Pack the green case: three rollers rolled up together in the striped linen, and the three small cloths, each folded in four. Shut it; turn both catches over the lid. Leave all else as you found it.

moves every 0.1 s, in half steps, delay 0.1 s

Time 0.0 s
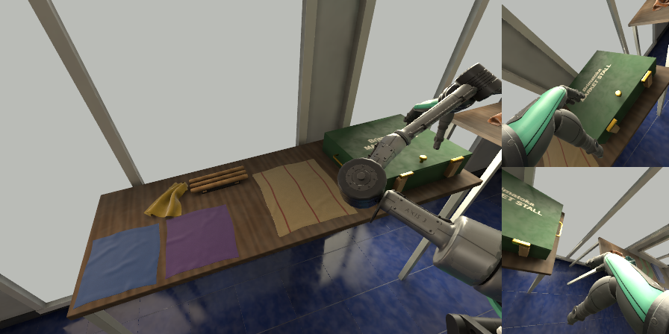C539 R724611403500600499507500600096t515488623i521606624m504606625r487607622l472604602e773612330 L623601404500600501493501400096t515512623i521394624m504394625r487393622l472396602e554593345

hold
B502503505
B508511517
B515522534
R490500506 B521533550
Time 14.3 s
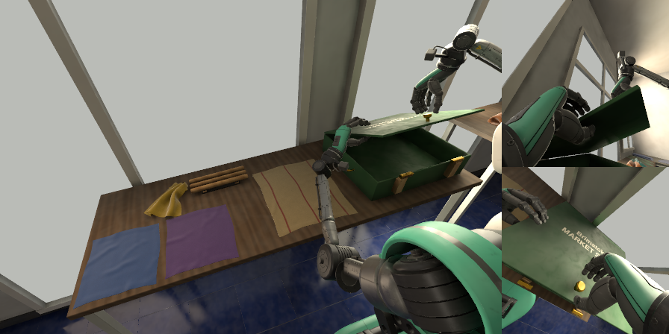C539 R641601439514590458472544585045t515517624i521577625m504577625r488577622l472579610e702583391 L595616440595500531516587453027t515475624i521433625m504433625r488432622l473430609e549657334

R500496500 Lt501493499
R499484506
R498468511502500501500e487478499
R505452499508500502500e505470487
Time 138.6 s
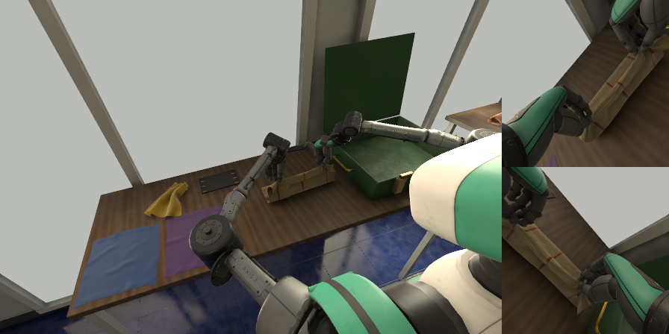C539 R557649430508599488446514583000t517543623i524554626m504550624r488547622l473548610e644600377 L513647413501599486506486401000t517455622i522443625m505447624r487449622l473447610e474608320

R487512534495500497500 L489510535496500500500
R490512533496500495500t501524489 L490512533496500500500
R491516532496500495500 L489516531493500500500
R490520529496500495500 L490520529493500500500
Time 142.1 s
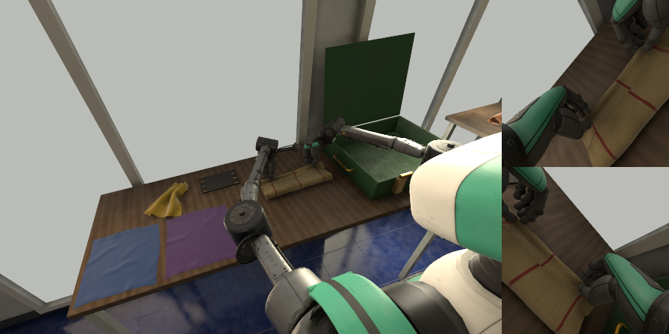C539 R551664449509599486446516582016t515532624i521565626m504561624r487563622l472567610e622606377 L506662432501599484505484401018t515468624i521435625m504435625r488437622l472435610e490611332

R501496498503500502500t500497500i500500499 L501494498504500500500t500503500m500499500
hold
Rt500501500
R500498500
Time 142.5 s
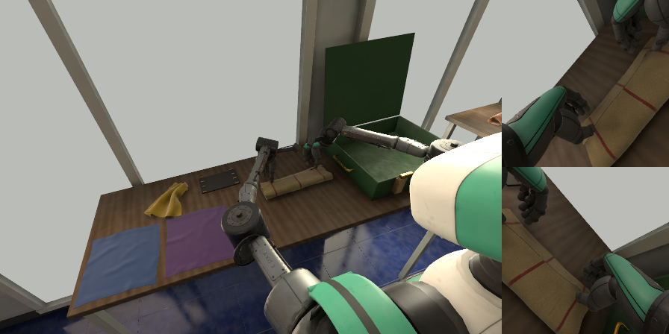C539 R551663449508599488446514583026t515526624i521567625m504567625r488567622l473570610e623606377 L506661432501599486505486401027t515474624i521432626m504432625r487432622l473430610e489611331

L500498500
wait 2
R497492494502496501500 L505492499502504501500
R493486489503492502500 L511484497504508500500
R487476483505488503500 L517474494504514500500
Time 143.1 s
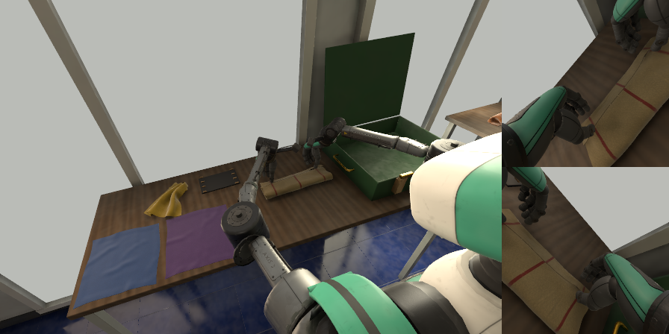C539 R550662448507599489444513582026t515526624i521567625m504567625r488567622l473570610e625606377 L507660432501599487504487401027t515474624i521433626m504433625r487432622l473430610e488611331

R485472478503484502500 L520470489504516500500
R492474470503486502500 L521474480504514500500
R500484463501490503500 L518484469503508499500
R508494461 L515494462
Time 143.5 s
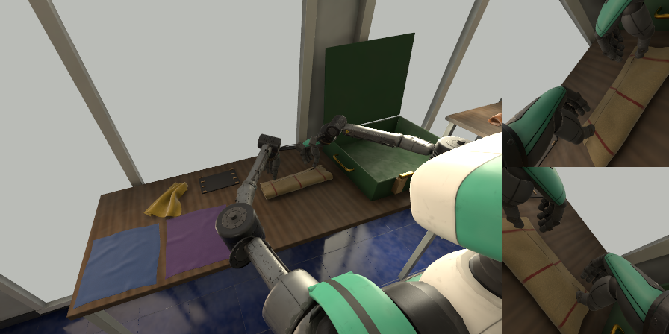C539 R548658443507599493437510577026t515526624i521567625m504567625r488567622l473570610e630604377 L511655429499600490494490401027t515474624i521433626m504433625r487432622l473430610e484610328

R511498460 L516498461
R514500460 L514500460
R514500460 L513502461
R511506465 L510506467
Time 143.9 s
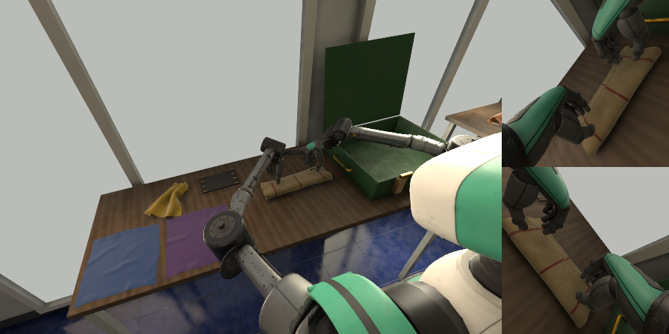C539 R550657436506600492436510576026t515526624i521567625m504567625r488567622l473570610e636604377 L513655422499600490494490401027t515474624i521433626m504433625r487432622l473430610e479611324

R507512472 L509512473
R505516482 L506516481
R503514490 L506514490
R502508497 L502508497e497496498
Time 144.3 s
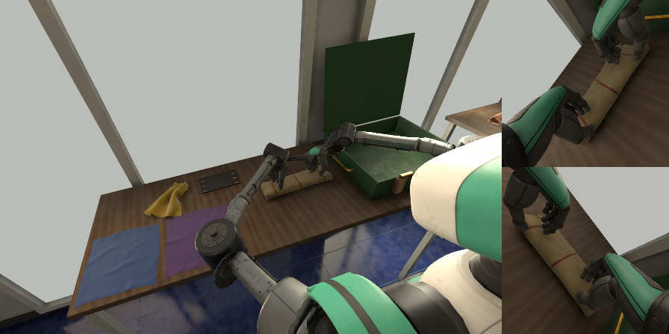C539 R552659430506600492436510576026t515526624i521567625m504567625r488567622l473570610e641605377 L515657416499600490494490401027t515474624i521433626m504433625r487432622l473430610e476613321

R501504498
hold
hold
hold
Rt500494500i500506500m500506500r500506500l500506499 Lt500505500i500495500m500495500r500494500l500495500
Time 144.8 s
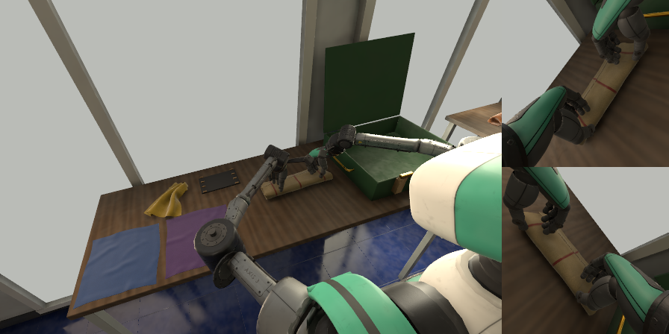C539 R552661430506599492436510576026t515526624i521567625m504567625r488567622l473570610e641605377 L515658416499599490494490401027t515474624i521433626m504433625r487432622l473430610e475612321

R502498501t500489500i500512500m500511500r500511500l500512499 L499500502t500511500i500489500m500489500r500489500l500489500
R501500503502502501500t500484500i500516500m500515500r500515500l500516500 L496500502503498499500t500515500i500485500m500484500r500488500l500485500
R501500505t500483500i500517500m500517500r500517500l500513500 L495500504503496499500t500517500i500483500m500483500r500486500l500487500
R501500505503502502500t500482500i500517500m500517500r500517500l500512498 L495500504503496499500t500518500i500483500m500483500r500483500l500488498
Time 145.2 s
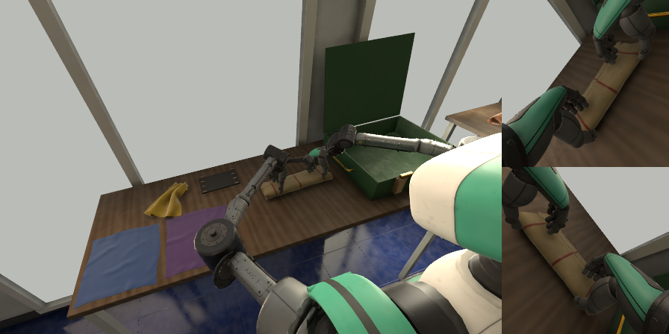C539 R552661431505600493436509577058t515511625i521584625m504584626r488584622l472587609e641605377 L515658417500600491495491401058t515489624i521416626m504416625r487418622l472414610e475613320

R501498505503502502500t500482500i500515501m500517500r500516499l500511496 L497500505502496501500t500518500i500483500m500483500r500483499l500488496
R501500505t500483498i500516499m500517500r500514500l500512495 L498500503502496501500t500517499i500484499m500483500r500481500l501489495
R500500504502502501500r500509500l500510495 L498500503504496500500i500490498r500487500l500491496
R500500504502504501500r500507500l500507496 L495500504504496500500l499493496
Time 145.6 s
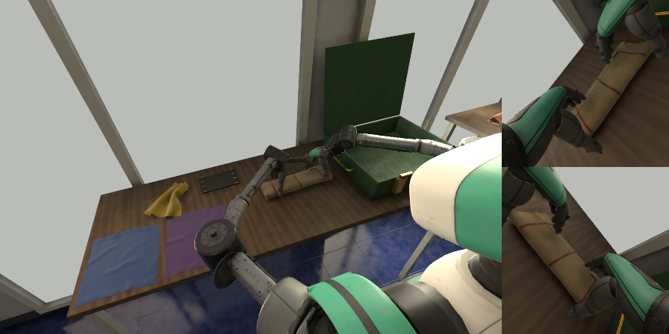C539 R553661432504600494437507577096t515490623i521605625m504605626r488603622l472602604e642606377 L514658418500600493498493400096t515511623i521396625m504395626r487394622l473401605e475613321

R501500503l500503498 L495500504503496499500
R501500505503502502500 L495500504502496501500l499496498
R503500506 L498500503502496501500
R501500505502502501500 L498500503503496499500
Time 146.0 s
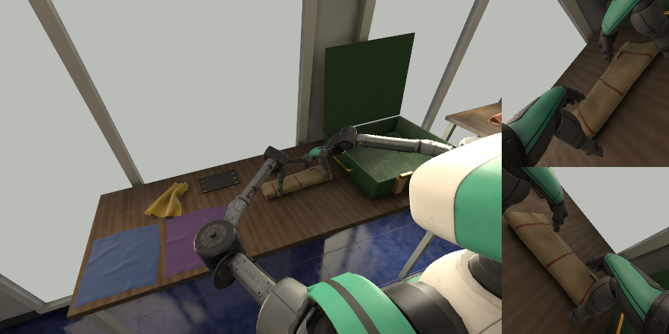C539 R553661433503600496438505579096t515488623i521606624m504606626r488607622l473602604e642606377 L513659419500600494501494400096t515512623i521397625m504394626r487393622l472397603e475613320

R501500505502502501500 L497498505503496499500
R501500505503502502500 L495500504503496499500
L495500504503496502500
R502498504502502501500 L496500502
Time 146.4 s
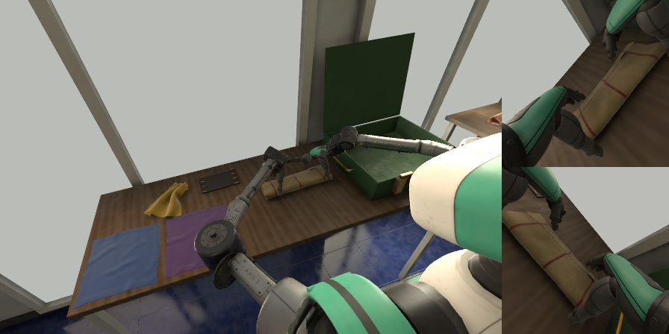C539 R553661434502600497439503579096t515488623i521606624m504606626r488607622l473602604e643606377 L513659420500600496503496400096t515512623i521397625m504394626r487393622l472396602e475613320

R501498505501504503500 L498500503503496499500
R500500507 L495500504503496499500
R501500505503502502500 L495500504503496499500
R500500504503502502500 L495500504502496501500
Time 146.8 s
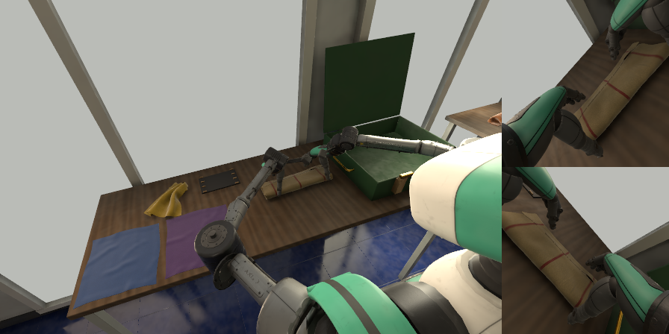C539 R553661436501600498441502581096t515488623i521606624m504606626r488607622l473602603e643606377 L512659421500600498506498400096t515512623i521397625m504394626r487393622l472396602e475614320

R502500504 L498500503503496499500
R502500504502502501500 L498500503503496499500
R502498504 L496500502
R501500503502502501500 L498500503502498501500
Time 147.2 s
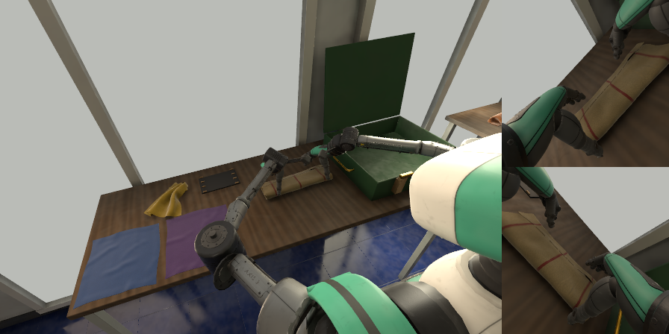C539 R553661436500600500442500581096t515488623i521606624m504606626r488607622l473602603e643606377 L511659422501600500508500400096t515512623i521397625m504394626r487393622l472396602e475614320

R501500503 L499500502
hold
hold
R500498500
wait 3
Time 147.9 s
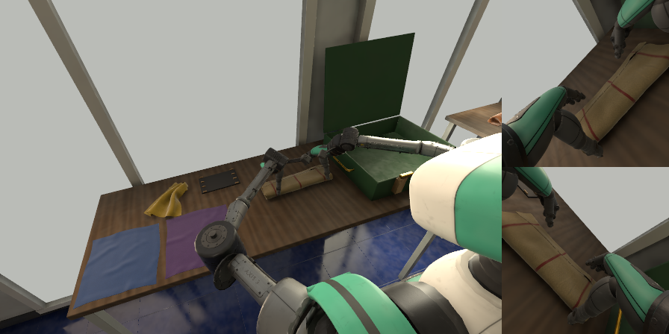C539 R553661437500600500442500582096t515488623i521606624m504606626r488607622l472603603e643606377 L511659422500600500509500400096t515512623i521396625m504394626r487393622l472396602e475614320

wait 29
R500504500 L500504500
R499508502 L499510502
R498516503 L501516503
R498520503 L500520504502500501500
R498524503502500501500 L500522504
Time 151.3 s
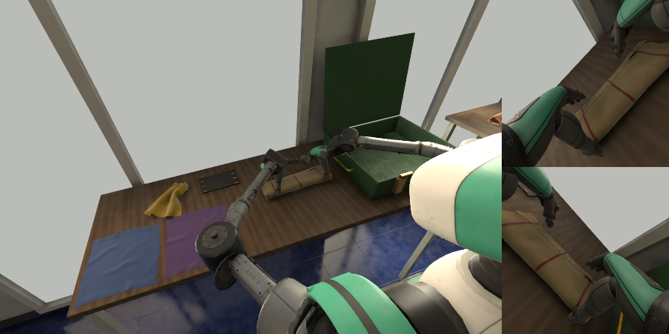C539 R553663437500600500442500582096t515488623i521606624m504606626r488607622l472603603e643607377 L511661422500600500509500400096t515512623i521396625m504394626r487393622l472396602e476615321

R498524503 L499522506
R498520503 L500520504
R499518502 L499518502
R499514502 L499514502
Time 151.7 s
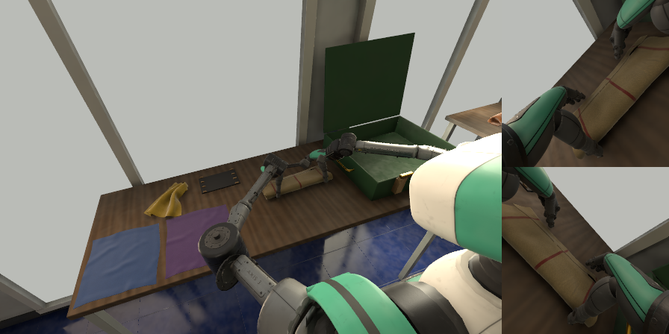C539 R553668438499600501442499582096t515488623i521606624m504606626r488607622l472603603e641610376 L511666424500600501509501400096t515512623i521396625m504394626r487393622l472396602e477617321

R499510502 L499508502
hold
L500500500
hold
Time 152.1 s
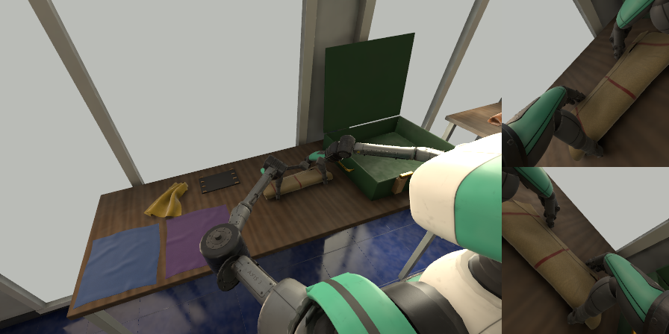C539 R553670439499600501442499582096t515488623i521606624m504606626r488607622l472603603e641610376 L510668424500600501509501400096t515512623i521396625m504394626r487393622l472396602e477617321

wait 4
Rt500508502i500498501m500498500r500498500l500498501 Lt500493502i500502501m500502500r500502500l500502501
Rt500513501i500493501m500492499r500492500l500494503 Lt500487502i500508501m500508500r500508500l500506503
Rt500516501i500489501m500488500r500489500l500490505 Lt500485501i500511501m500512500r500511500l500508504
Rt500512500i500487500m500488500r500489500l500489504 Lt500489500i500511500m500511500r500511500
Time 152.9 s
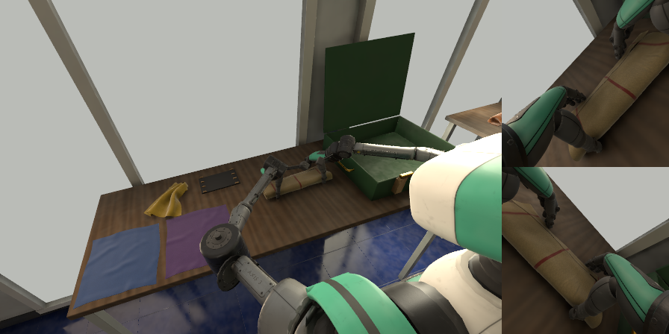C539 R553670439499600501442499582087t515498624i521600625m504601625r488601622l473597606e641610376 L511668424500600501509501400087t515502625i521402626m504399626r487399622l472400604e477618321

Rt500512500i500489500m500488500r500489500l500488502 Lt500491499i500509499m500511499r500511500l501505502
Rt500506500i500488500m500488500r500489500l500493501 Lt500489500i500509500m500512500r500511500l501508503
Rt500505500i500489500m500488500r500489500l499495500 Lt500494500i500510500m500512500r500511500l500512502
Rt500505500i500495500m500495500r500495500 Lt500494500i500505500m500505500r500505500
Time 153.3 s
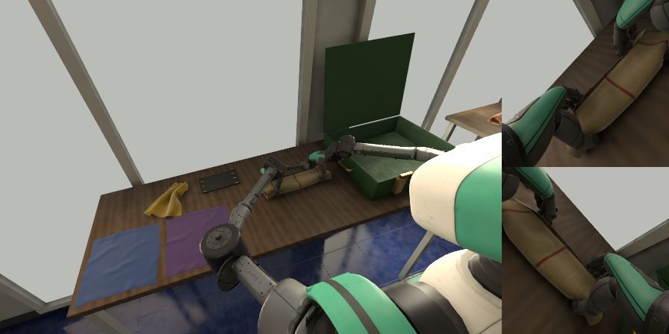C539 R553670439499600501442499582063t515507624i521586625m504583625r488584622l473584609e641610376 L510668424500600501509501400063t515493624i521413626m504416625r487415622l473412609e477618321

Rt500501500i500499500m500500499r500495500l500498500 Lt501500500i500499500r500504500l500505500
Rt500507500i500497500m500499500l500499500 Lt500494500i500501500
Rt500512500i500494500m500497500 Lt500489500i500505500m500502500
Rt500515499i500492500m500496500 Lt500485499i500507500m500503499
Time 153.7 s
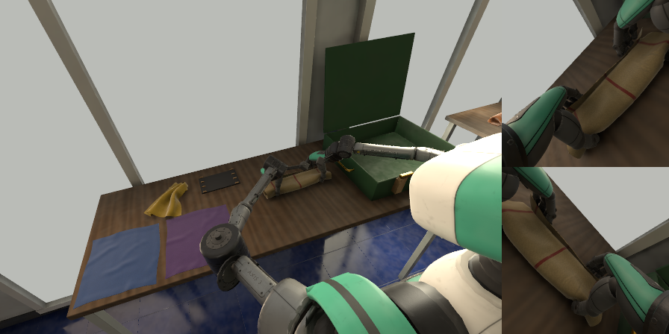C539 R553670439499600501442499582062t515507624i521587625m504583625r488580622l472582609e641610376 L510668424500600501509501400063t515493624i521412626m504416625r487419622l472417609e477618321

Ll500501500
Lm500504499r500501500
Rt501515499r500499500 Li500508500m500505500
Rl500499500 Lt501486499l500501500
Rm500496499 Lr500501500
